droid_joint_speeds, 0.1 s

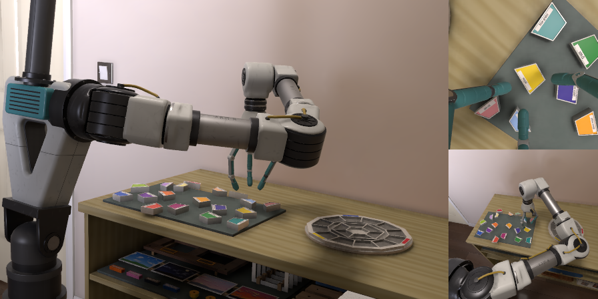R joints 85 56 -63 101 -94 108 123, 522 -254 99, 0 0 -100, -17 98 0, 53, tips 0 -25 201, 42 24 200, -22 13 201. Torso joints 257. Base. Camera -776 -1072 494, 80 56 -19, 58 -81 4

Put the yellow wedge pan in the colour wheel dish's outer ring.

[-0.16, 0.06, -0.22, 0.04, -0.12, -0.33, -0.02, 0.72, 0.000, 0.000, 0.000, 0.000, 0.000, 0.000, 0.000, 0.000, 0.000, 0.005, 0.000, 0.000, 0.00]
